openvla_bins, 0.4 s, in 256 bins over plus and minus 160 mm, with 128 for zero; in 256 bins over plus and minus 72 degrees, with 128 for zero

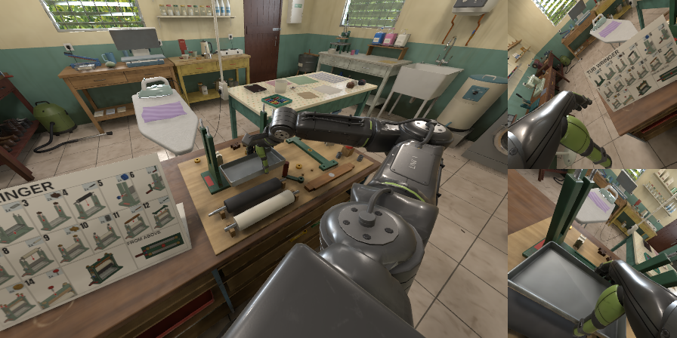R 13 -27 631, 1 74 67, -52 -57 64, 96, tips 15 -12 123, 21 100 125, 4 99 126, -13 99 122, -27 96 106. L -464 199 54, -1 74 67, 53 58 -63, 96, tips 15 12 123, 21 -106 124, 4 -106 125, -13 -107 122, -28 -104 102. Base. Head -47 42. Camera 528, 0 -74 -67

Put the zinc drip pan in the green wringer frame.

117 123 151 128 128 129 218 128 128 128 128 128 128 128 128 128 128 128 128 128 128 128 128 128 128 128 128 128 255 128 128 128 128 128 128 128 128 128 128 128 128 128 128 128 128 128 128 128 128
